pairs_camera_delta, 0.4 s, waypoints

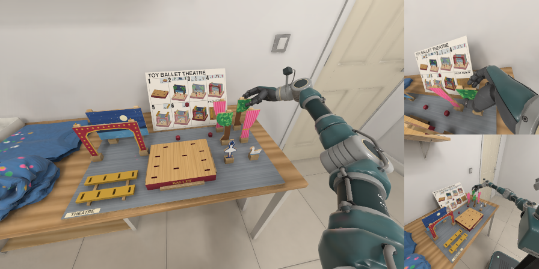R 209 -158 699, -83 47 29, -11 -66 75, 35, tips 15 21 125, 24 70 126, 6 71 125, -10 40 66, -22 39 59. Base. Head -17 40. Camera 500, 0 -77 -64

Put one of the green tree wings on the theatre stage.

position x=+1 y=+0 z=+0 grip=-15 thumb thumb_x=+0 thumb_y=+8 thumb_z=+0 index index_x=+0 index_y=-8 index_z=+0 middle middle_x=+0 middle_y=-7 middle_z=+0 ring ring_x=+0 ring_y=+1 ring_z=+1 little little_x=+0 little_y=+0 little_z=+0 | base forward=+0 left=-1 turn_left=+0.0 | head pan=+0.1 tilt=+0.0
